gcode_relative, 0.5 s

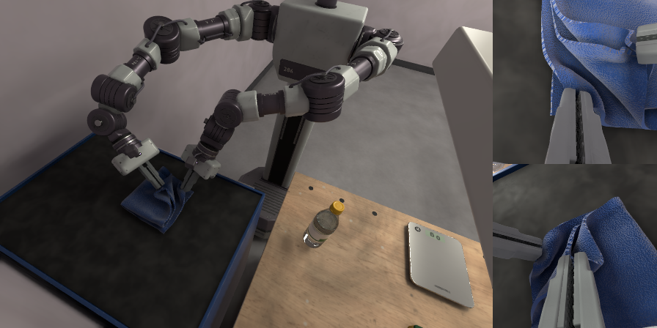R 681 -234 56, 16 72 -67, 97 -23 0, 3. L 643 -190 20, 58 -24 -78, -28 -96 9, 3. Camera 934 97 613, -62 -21 -76, -41 91 9

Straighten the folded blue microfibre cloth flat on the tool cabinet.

T1 G91 G1 X0.0 Y0.2 Z0.1 A0.0 B0.0 C0.0 S0.0
T2 G91 G1 X-2.0 Y4.9 Z-13.8 A0.7 B-0.1 C-0.1 S4.2
